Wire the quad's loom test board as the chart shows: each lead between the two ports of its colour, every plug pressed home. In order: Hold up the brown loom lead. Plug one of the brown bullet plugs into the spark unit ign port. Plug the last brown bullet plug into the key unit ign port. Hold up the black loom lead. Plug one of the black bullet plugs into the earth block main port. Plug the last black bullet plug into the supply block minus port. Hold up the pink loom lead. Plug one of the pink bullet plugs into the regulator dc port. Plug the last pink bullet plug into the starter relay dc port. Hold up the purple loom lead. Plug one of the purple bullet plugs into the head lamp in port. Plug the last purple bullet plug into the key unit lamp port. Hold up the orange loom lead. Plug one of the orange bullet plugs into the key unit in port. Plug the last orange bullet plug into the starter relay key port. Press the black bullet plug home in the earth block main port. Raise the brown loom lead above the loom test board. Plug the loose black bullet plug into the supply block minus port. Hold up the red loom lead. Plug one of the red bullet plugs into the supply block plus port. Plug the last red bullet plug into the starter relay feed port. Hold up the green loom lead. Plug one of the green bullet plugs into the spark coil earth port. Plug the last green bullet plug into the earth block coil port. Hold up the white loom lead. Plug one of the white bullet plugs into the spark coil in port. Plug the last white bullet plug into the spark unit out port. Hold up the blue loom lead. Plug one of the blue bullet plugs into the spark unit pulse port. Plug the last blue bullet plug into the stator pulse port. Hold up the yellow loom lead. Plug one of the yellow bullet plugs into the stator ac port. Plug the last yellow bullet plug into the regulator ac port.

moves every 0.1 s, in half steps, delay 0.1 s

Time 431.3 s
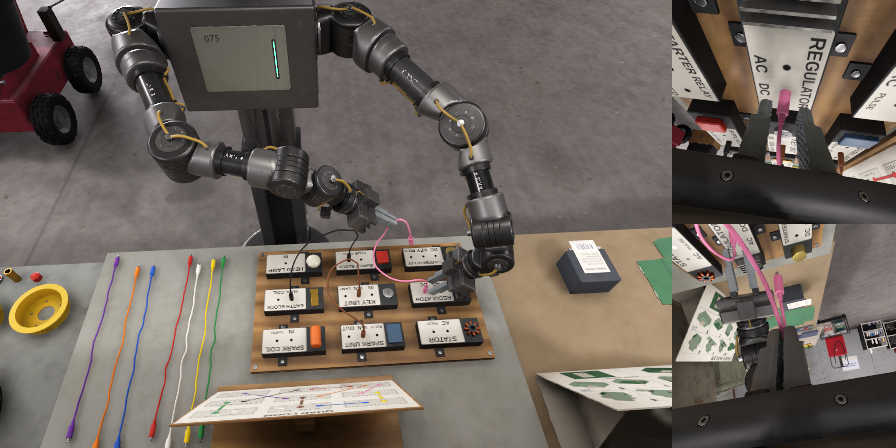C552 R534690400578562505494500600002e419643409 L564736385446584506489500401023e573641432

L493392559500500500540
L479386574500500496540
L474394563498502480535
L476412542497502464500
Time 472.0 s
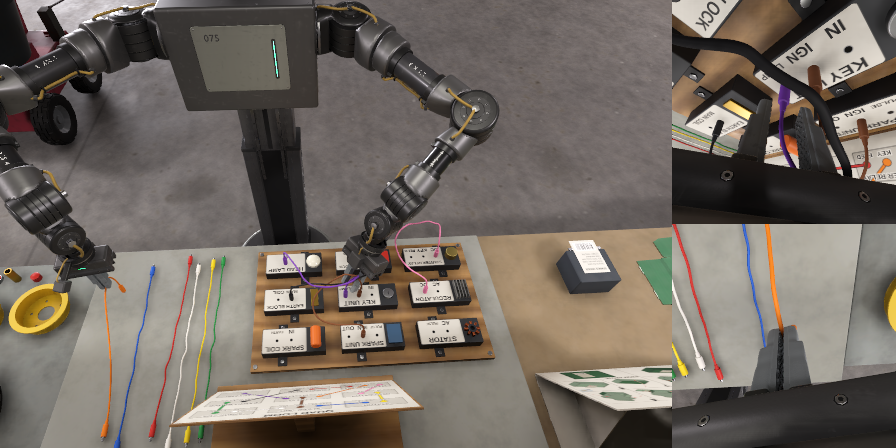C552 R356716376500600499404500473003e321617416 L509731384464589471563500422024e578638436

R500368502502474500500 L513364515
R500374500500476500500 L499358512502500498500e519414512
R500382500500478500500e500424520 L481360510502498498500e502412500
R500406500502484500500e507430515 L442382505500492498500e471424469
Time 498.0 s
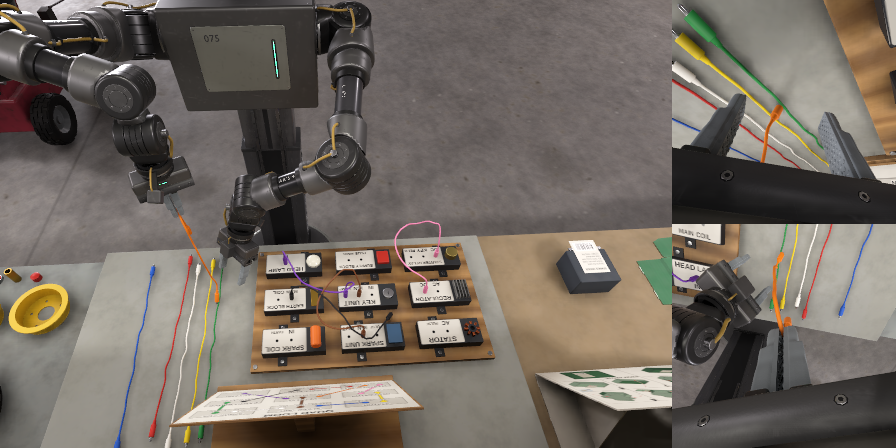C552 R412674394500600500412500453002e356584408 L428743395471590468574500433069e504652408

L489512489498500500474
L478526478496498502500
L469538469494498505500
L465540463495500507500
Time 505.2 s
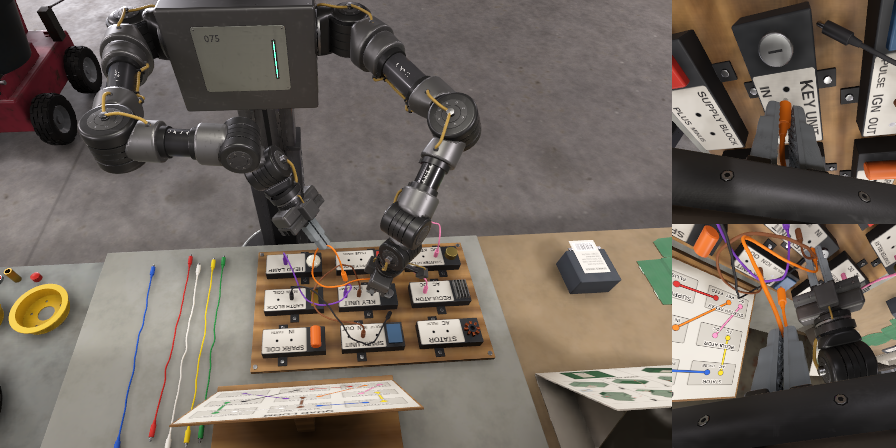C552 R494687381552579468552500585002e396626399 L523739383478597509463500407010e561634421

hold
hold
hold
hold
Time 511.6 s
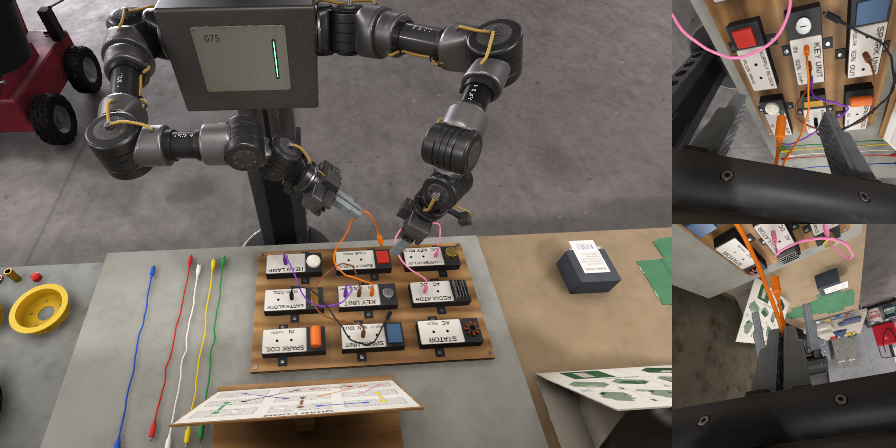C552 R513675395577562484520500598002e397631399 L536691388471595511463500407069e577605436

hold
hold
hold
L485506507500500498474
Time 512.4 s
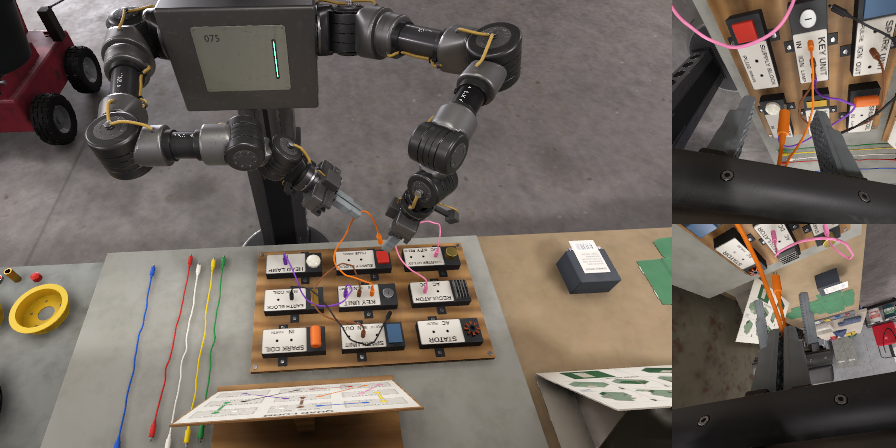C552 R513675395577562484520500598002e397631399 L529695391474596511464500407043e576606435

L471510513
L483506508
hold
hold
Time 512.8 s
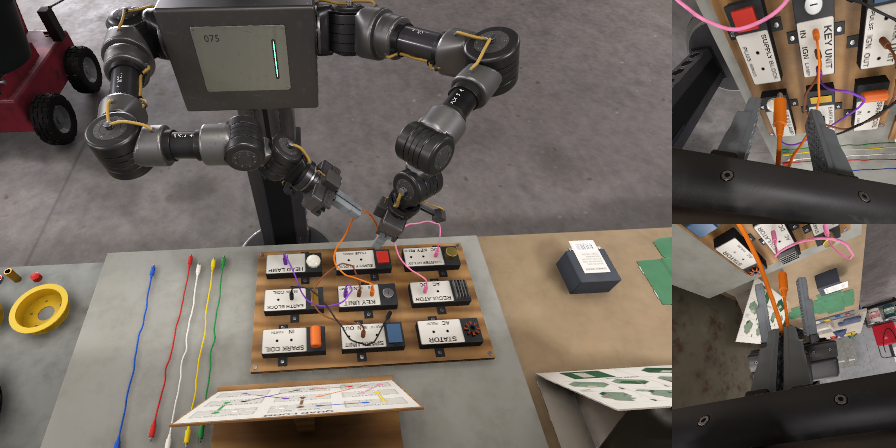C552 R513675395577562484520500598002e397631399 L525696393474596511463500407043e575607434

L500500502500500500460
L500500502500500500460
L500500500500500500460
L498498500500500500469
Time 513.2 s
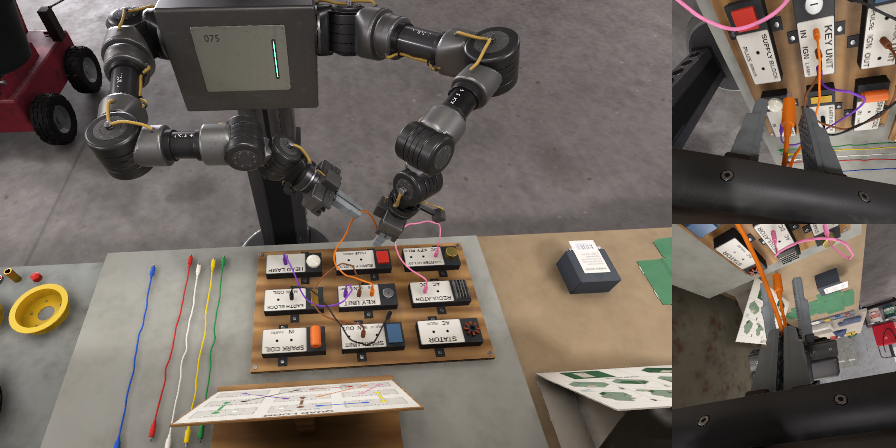C552 R513675395577562484520500598002e397631399 L525696393474596511463500407016e575607434

hold
hold
L500500500
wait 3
R500500500500500500528
hold
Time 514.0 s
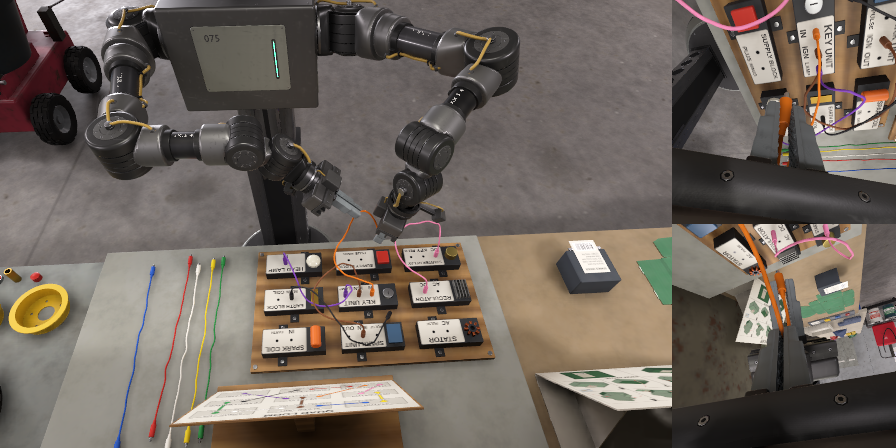C552 R513675395577562484520500598002e397631399 L525696393474596511463500407010e575607434

hold
hold
hold
hold
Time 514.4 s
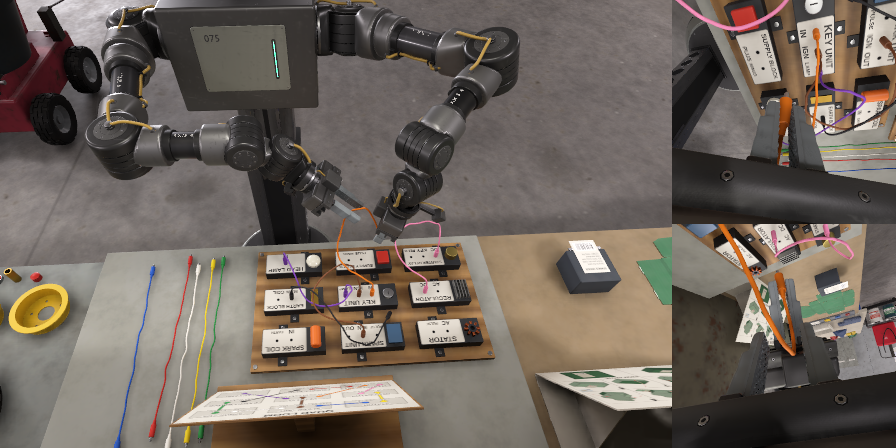C552 R513675395577562484520500598030e397631399 L525696393474596511463500407010e575607434

hold
hold
R488494501e486490495 L506500503500492498500
R468484505e469484493 L517500511502480496500
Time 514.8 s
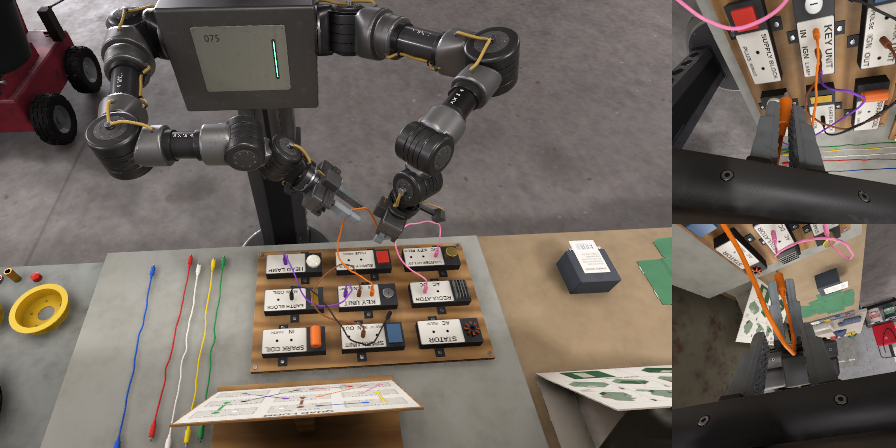C552 R513675395577562484520500598030e396630399 L525696393474596510464501407010e576608434

R438482506496496502514e445480491 L534500521503460492500
R410488506491492507500e421476487 L553498531503438488500
R388514502482482518500 L566500540503422486500e552504566
R379552497472470529500 L572500544503416488500e553508572
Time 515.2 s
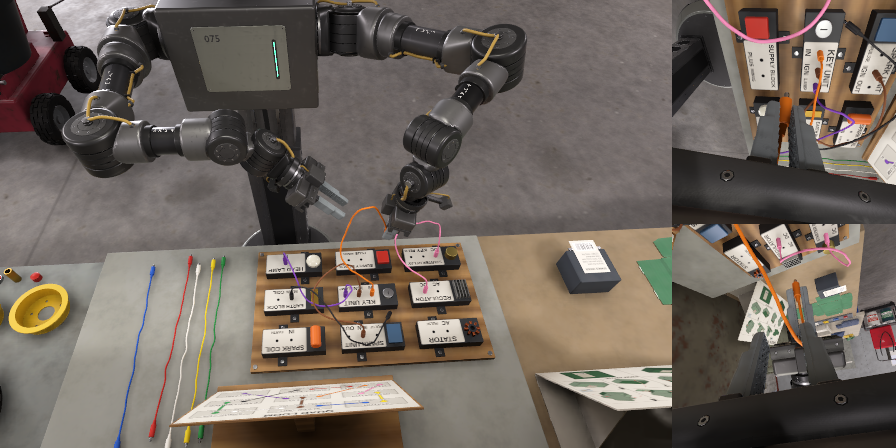C552 R499673395576563484517505598039e382625397 L534696397478598504497504400010e584609444

R377578491467460535500 L576500545503412490500e551506578
R379590489467454537500 L578502545501412492500
R379588489469452539500 L578502543497410494500
R377588491471452539500 L576504543496410496500
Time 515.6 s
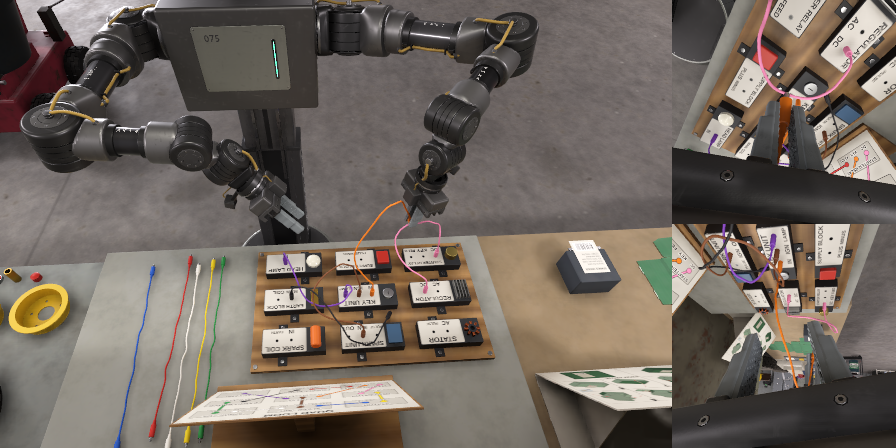C552 R473689394562577488484528595044e368624398 L549696407486599493557503418010e594612461

R377586493473450537500 L566522538492420501500
R375586491475448536500e452500506 L553548529487436507500
R377586489479446534500 L534572517481458510500
R377586489481444534500e465500507 L519586506479476510500e510528543
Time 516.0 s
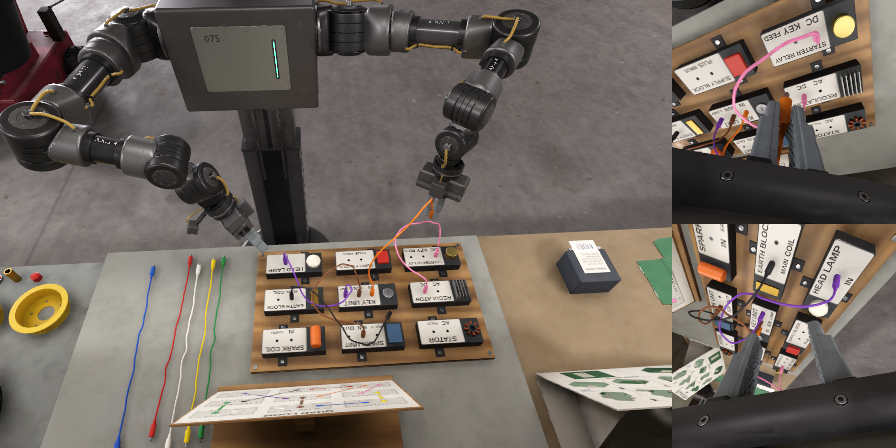C552 R448706392545589491445535575044e357625399 L562703414490598480590500457010e600620478

R377586489483444534500e482498502 L506592497479490508500e507534537
R377584489487444533500 L499590494477498508500
R375586489491442533500 L498594498479502508500
R377580491493440533500 L497588494477502508500
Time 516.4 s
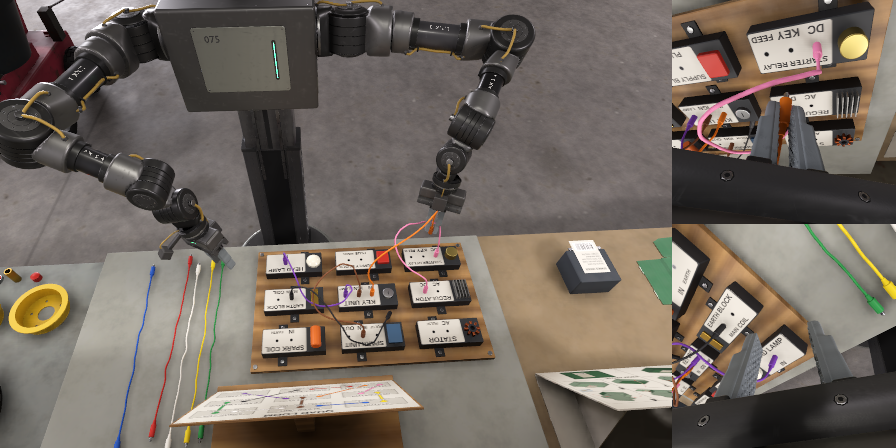C552 R423724389526597495413525543044e352626401 L563722414486593466593500464010e601627483

R379582493495442531500e483534508 L498582496481502508500e496538500
R389574492499446528500e479546510 L498562496484502505500
R407562492500454522500e483546510 L498542498488502503500
R431546494501466516500e491536507 L496520498
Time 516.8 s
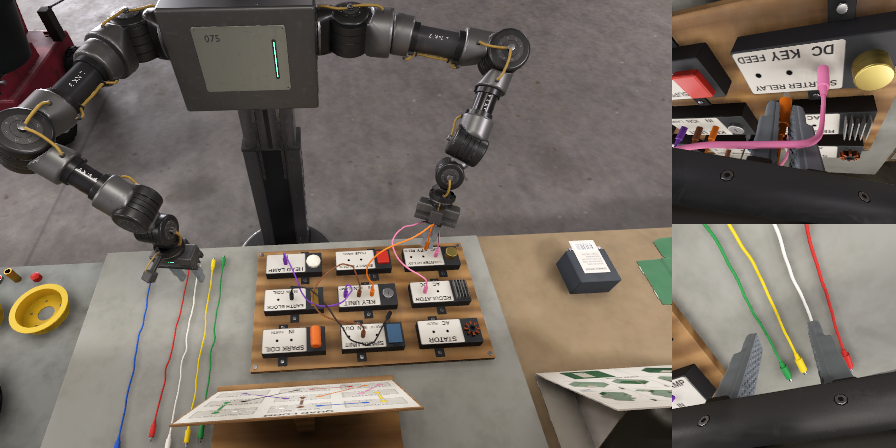C552 R399740388506600499400506504044e348634403 L563737413482588455593500463010e601633483

R462524497501480510500e494520505
R484508499e498510502
R498502500e500500500 L500500500
hold
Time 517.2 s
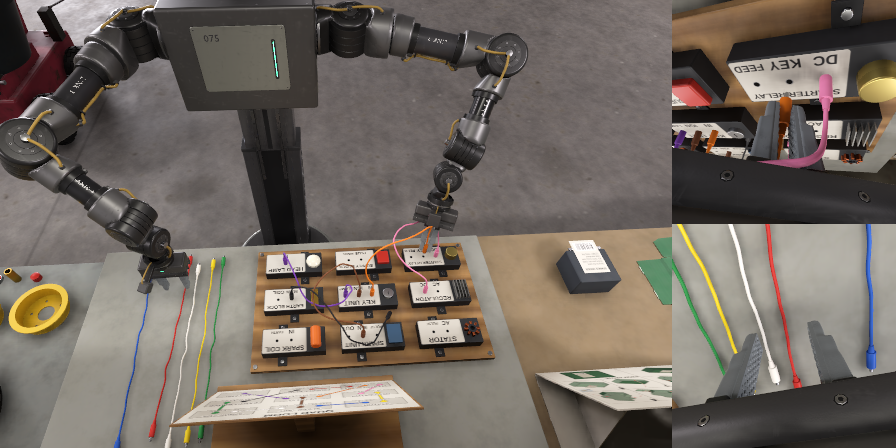C552 R392745387500600500400500491044e347636403 L563738413482587453593500463010e601633482

hold
hold
hold
hold
L498500498
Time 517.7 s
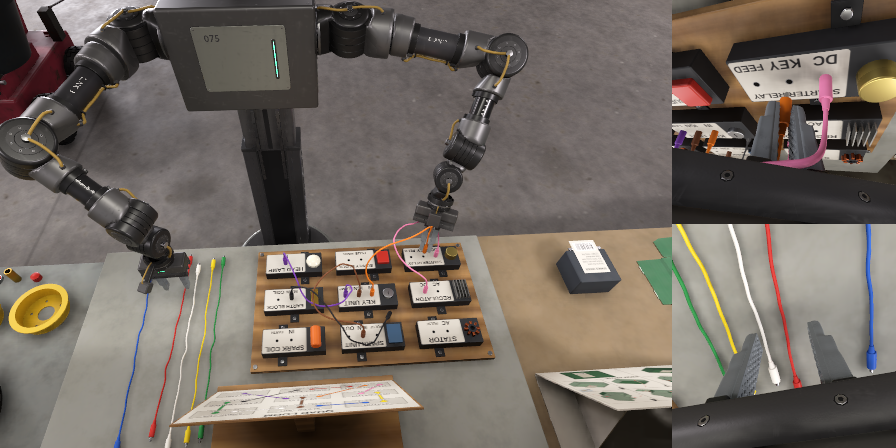C552 R392745387500600500400500492044e347636403 L563738413482587453593500463010e601633483

hold
hold
hold
hold
L502512502
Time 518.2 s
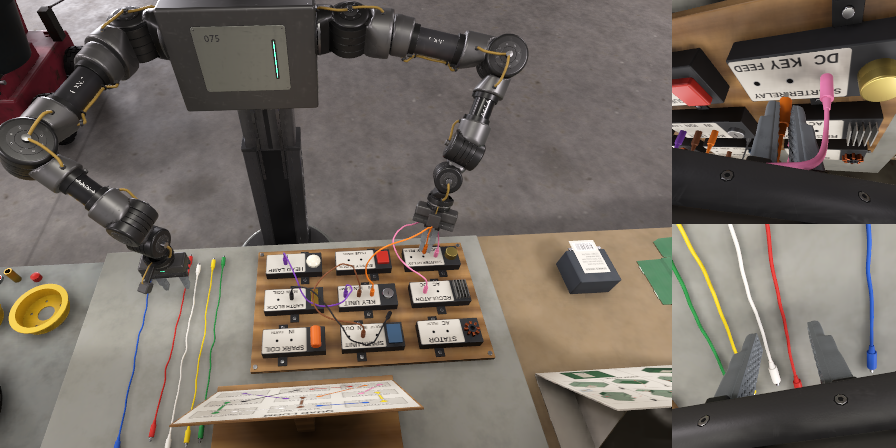C552 R392745387500600500400500492044e347636403 L563738412482587453593500463010e601634482

L502522502
L502528502502500502500
L500526500
L500524500
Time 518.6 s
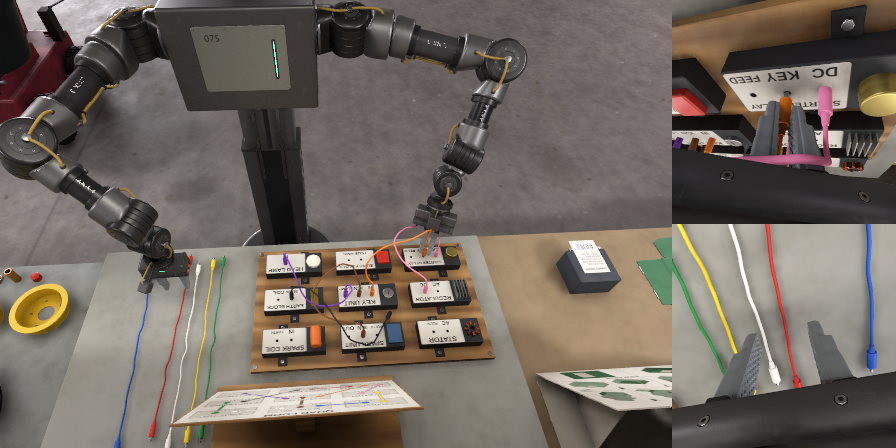C552 R392745387500600500400500492044e347636403 L563743413481587454593501463010e600635480

L498524500
L500524500
L500518500502500500500
R502500498
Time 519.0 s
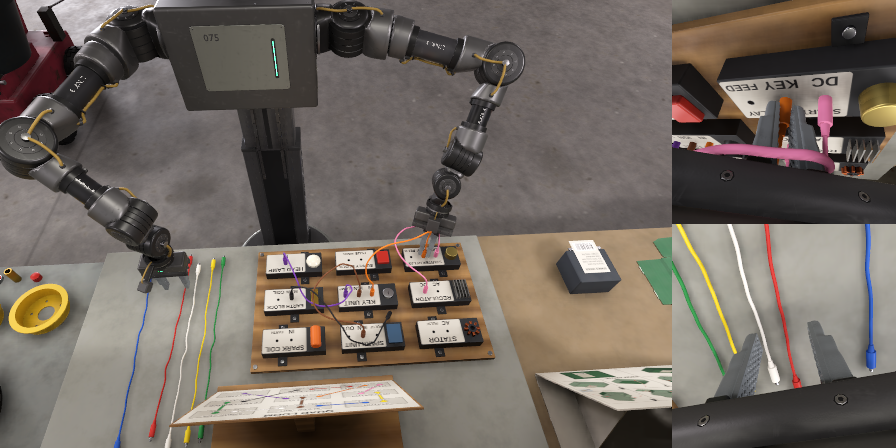C552 R392745387500600500400500492044e347636403 L563744413482586453593500463010e600636479

hold
hold
L500504500
L500496500
L500494500
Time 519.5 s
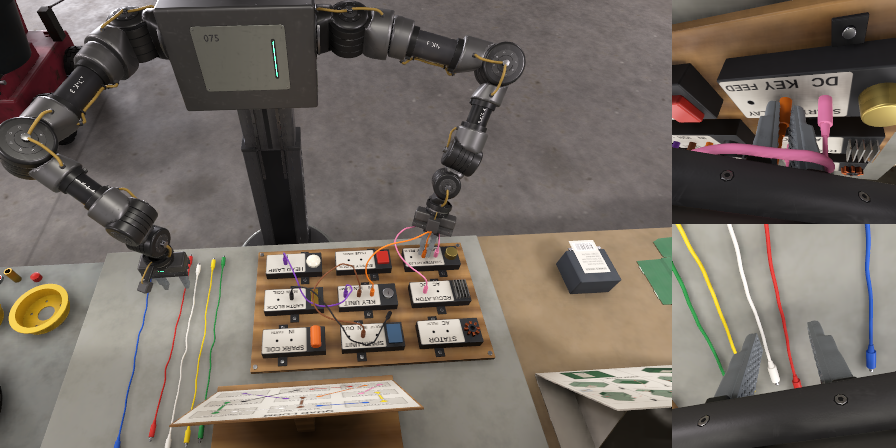C552 R392745387500600500400500492044e347636403 L563744413482587454593500463010e600636479

hold
hold
hold
hold
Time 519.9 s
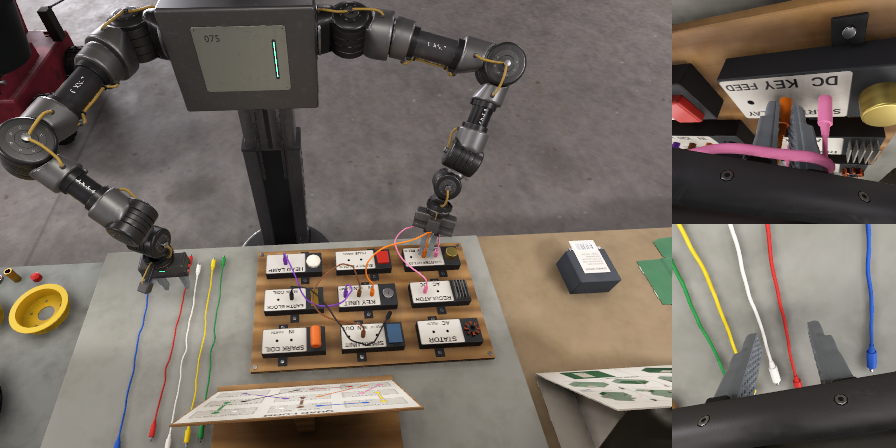C552 R392745387500600500400500492044e347636403 L563744413482587454593500463010e600636479

L498496500500500500514
L498498500
L500500500498500500500
L500496502
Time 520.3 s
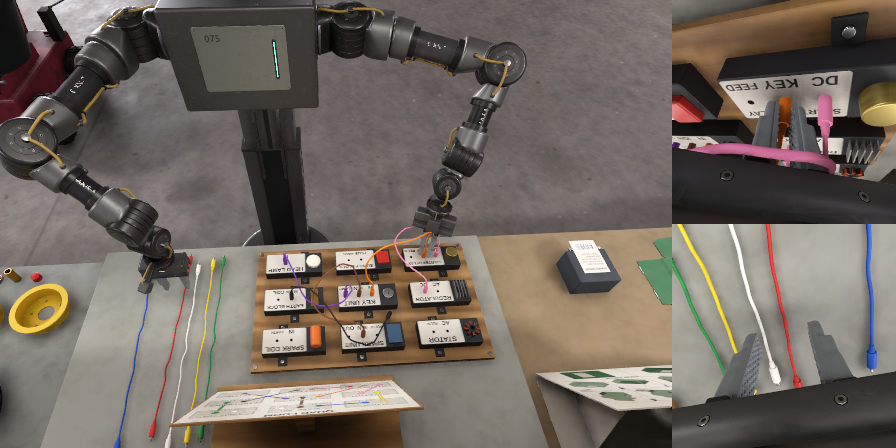C552 R392745387500600500400500492044e347636403 L563744412481587454593500463024e600636479

L503482514
L508460521502500500500
L513432529506500497500
L511410533512500495500
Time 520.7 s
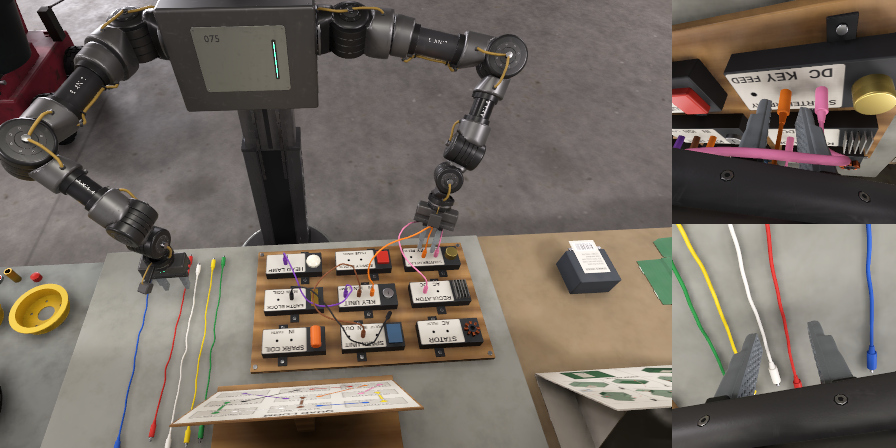C552 R392745387500600500400500492044e347636403 L565736416482588455593500463024e601632487

L509386529521500492500
L508370523529502489500
L511360515535504487500
L516368503535510485540
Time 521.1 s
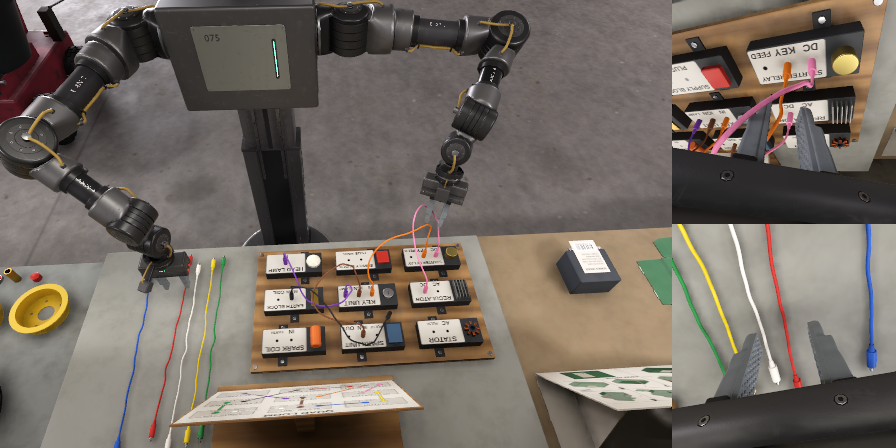C552 R392745387500600500400500492044e347636403 L566711421487595471593501462024e602626493

L523386462529530489540
L527416419522552496540e477456384
L528452383512566503540e466446369
L528480365503572508540e454440366
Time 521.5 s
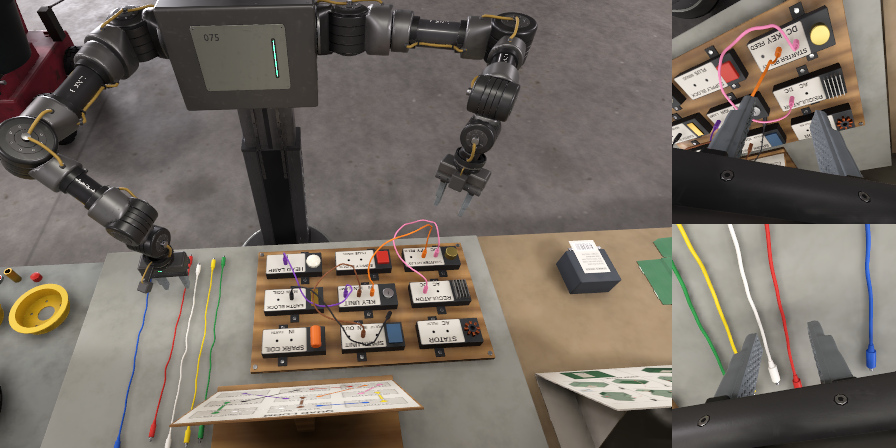C552 R392745387500600500400500492044e347636403 L572693408485598489576505435067e599617472

L528494367495568511540e444452373
L525496375491564511528e432464372
L524498387489560509500e420480371
L523500396487556509500e404496368
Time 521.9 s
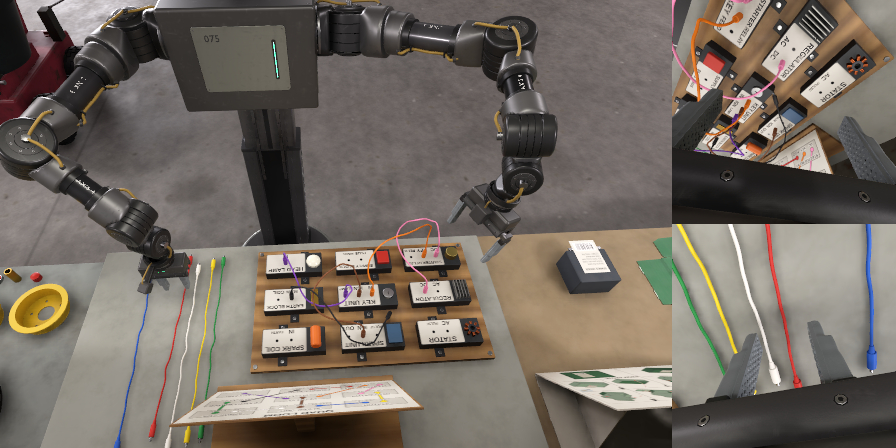C552 R392745387500600500400500492044e347636403 L577692382473596495539506408110e585610446

L521502404489548509500e386508368
L517502420489538507500e392526391
L511496443490528505500e415540423
L503498472e454532462
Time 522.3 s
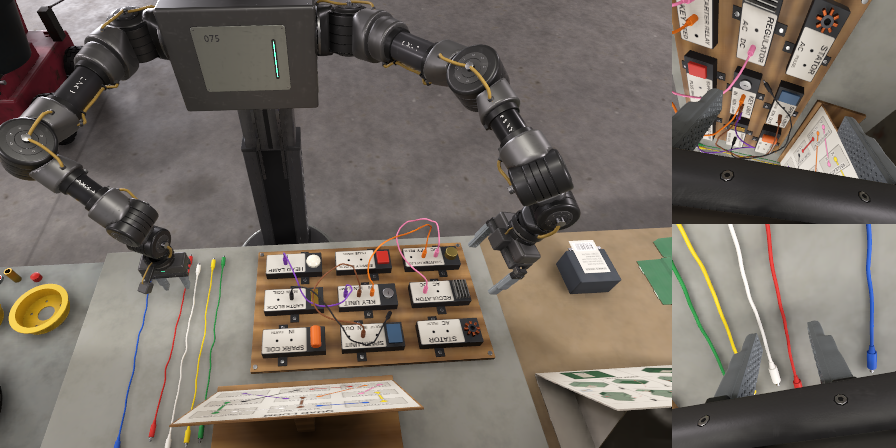C552 R392745387500600500400500492044e347636403 L580692366466594497511501401110e565614423

Le483514487
hold
hold
hold
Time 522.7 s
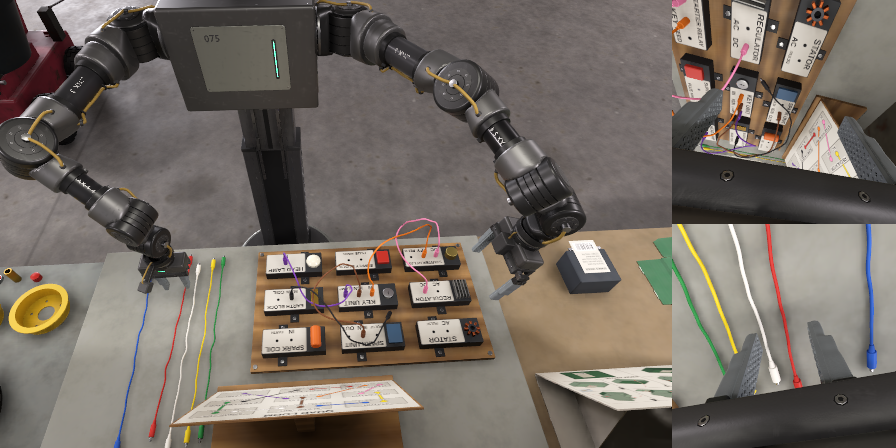C552 R392745387500600500400500492044e347636403 L581692366466594497510500400110e563616422

hold
R514494499504514498500
R534482497508530495500
R560470495512550495500
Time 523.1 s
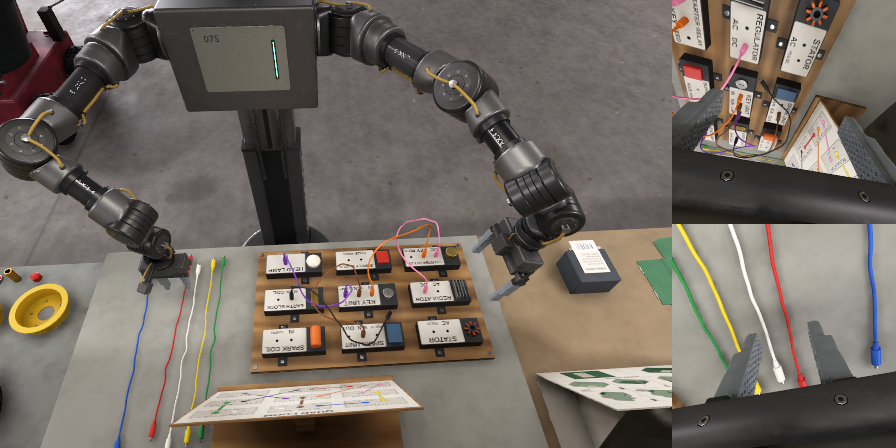C552 R395743387502600503400502502044e349636403 L580692365466594497510500400110e563616422

R580462493518566494500
R595462489521576492500 L502500500500502500500
R603466487521576490500
R603478487517570490500
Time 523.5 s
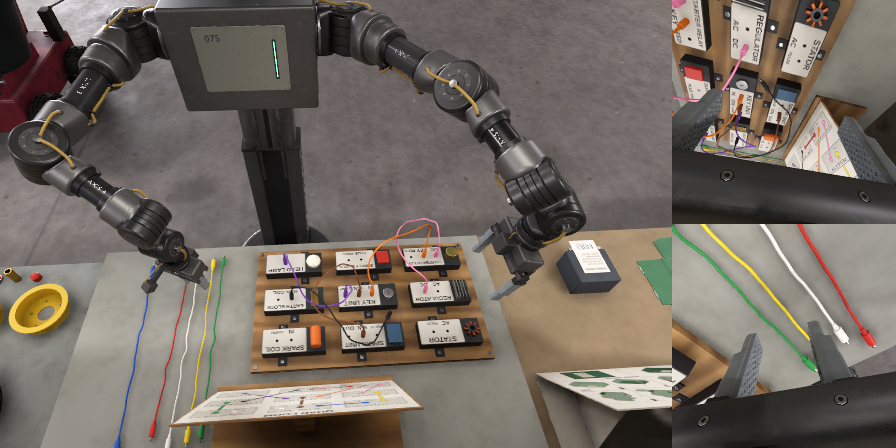C552 R413736385512599513414504550044e358638400 L581692365466594497509500400110e563616422

R599490487513560491500
R597500485511552489500
R597506483507546489500e552524499
R597508483507544487500
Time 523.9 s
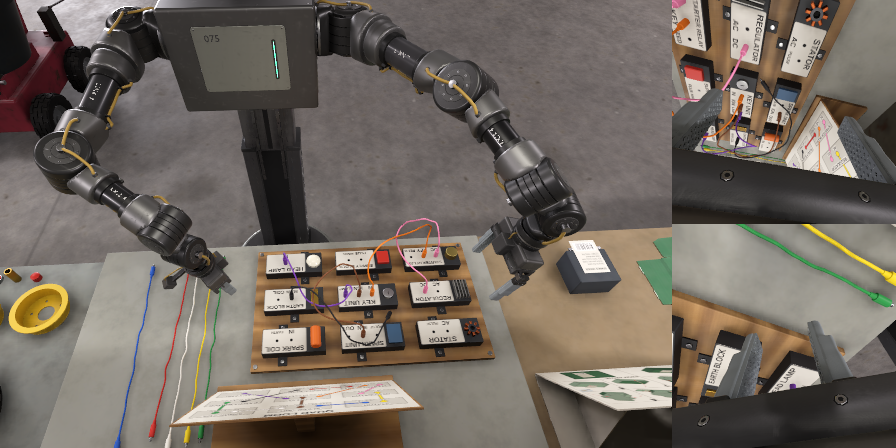C552 R434735382524596514440503580044e369643400 L581692365466594497509500400110e563616422

R597510483507542487500
R595510483509542485500
R593510486509540487500
R575508487509532489500
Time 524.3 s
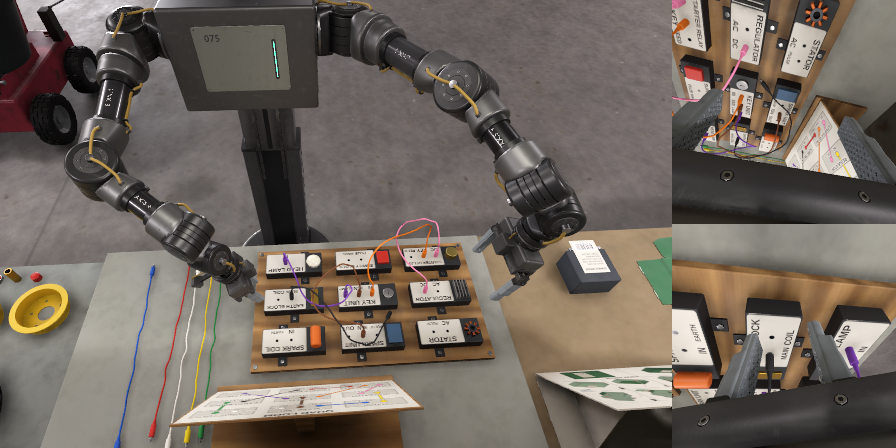C552 R453737378536592512466501594044e380650401 L581692365466594497509500400110e563616422

R557504491505524491500
R530502495
R510500499500504498500
hold
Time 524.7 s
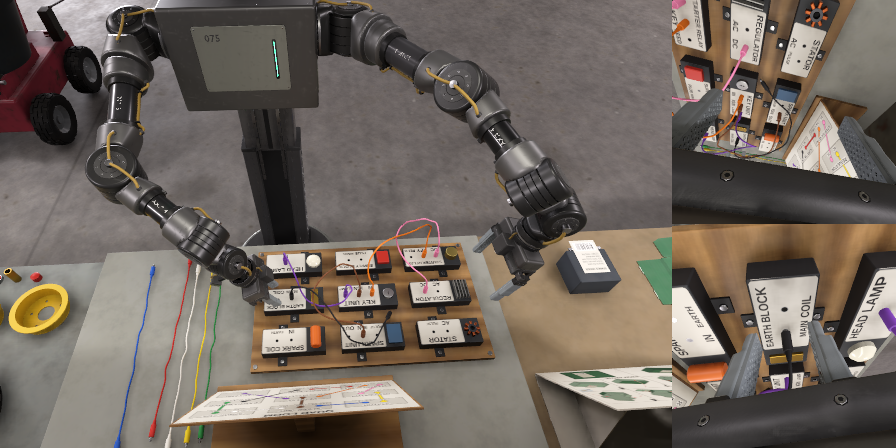C552 R461738377541591510477500597044e385653402 L581692365466594497509500400110e563616422

hold
R498500500
hold
R502502500500500500486
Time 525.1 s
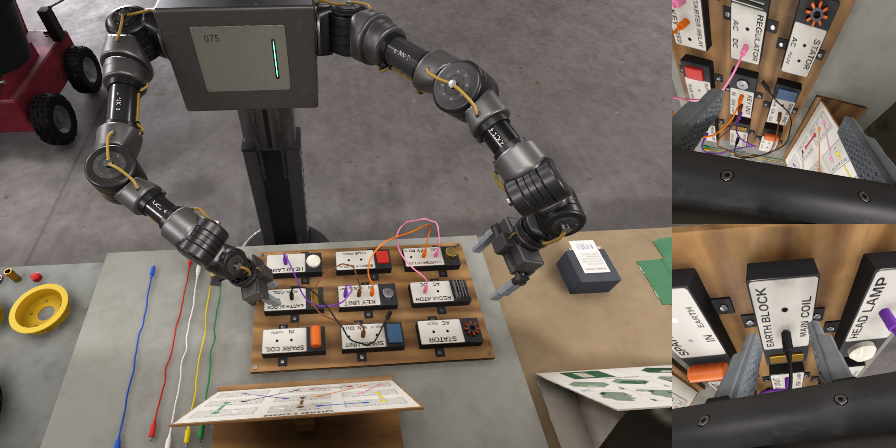C552 R461738377541591510477500597044e384653402 L581692365466594497509500400110e563616422

R514512503
R527520506
R535524507
R537518505
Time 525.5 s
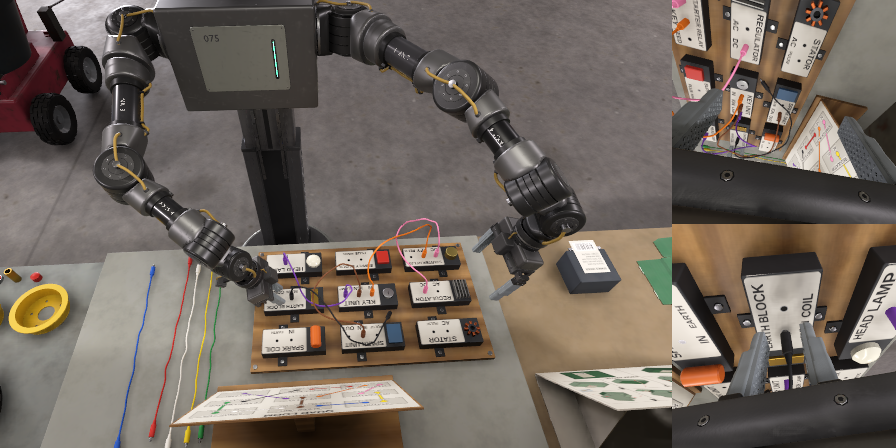C552 R465742378541591510477500597030e390655403 L581692365466594497509500400110e563616422

R533512505
R527508508
R516504505
R504502502
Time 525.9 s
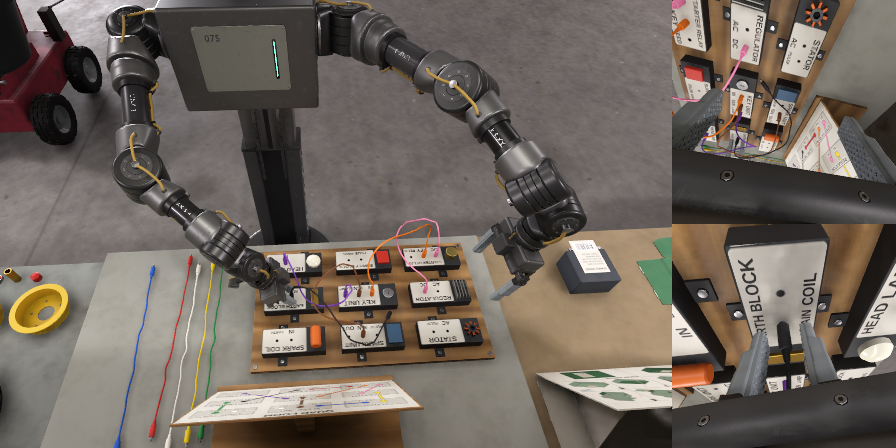C552 R471744379541591510477500597030e396657405 L581692365466594497509500400110e563616422

hold
R498500500500500498470
hold
hold
